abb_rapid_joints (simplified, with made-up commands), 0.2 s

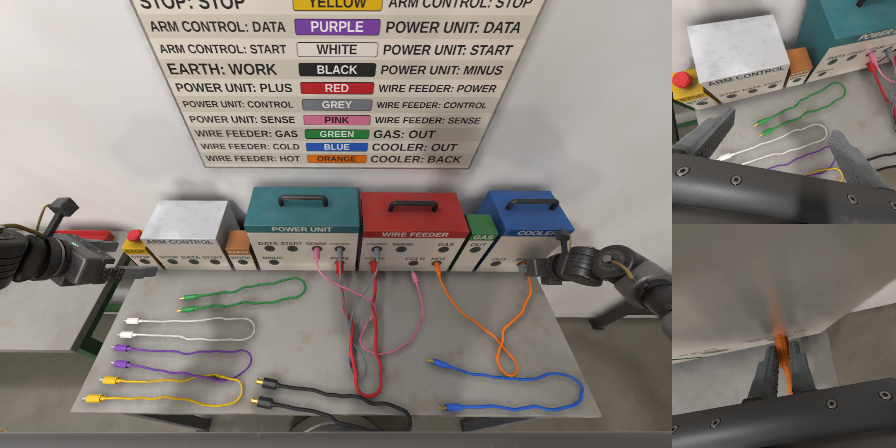R joints 29 51 -42 57 -37 -14 66, 563 -566 59, 48 0 -88, 0 -100 0, 14. L joints 3 76 -4 127 -62 -15 91, 438 416 316, 50 -28 -82, -48 -88 0, 110. Torso joints 930. Base. Head 0 51. Camera 122 1 820, 63 0 -78, 0 -100 0
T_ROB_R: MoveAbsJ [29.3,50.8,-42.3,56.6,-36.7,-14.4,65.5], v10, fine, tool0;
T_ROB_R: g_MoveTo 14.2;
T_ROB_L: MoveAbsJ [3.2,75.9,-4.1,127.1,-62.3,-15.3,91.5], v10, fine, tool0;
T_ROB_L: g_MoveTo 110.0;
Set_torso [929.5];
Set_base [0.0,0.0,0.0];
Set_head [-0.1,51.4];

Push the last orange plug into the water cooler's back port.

T_ROB_R: MoveAbsJ [29.0,50.9,-42.6,57.1,-35.3,-14.0,65.7], v20, fine, tool0;
T_ROB_R: g_MoveTo 0.2;
T_ROB_L: MoveAbsJ [4.1,75.5,-4.7,126.7,-62.8,-15.3,91.3], v20, fine, tool0;
Set_base [0.1,0.0,0.0];
Set_head [-0.1,51.3];
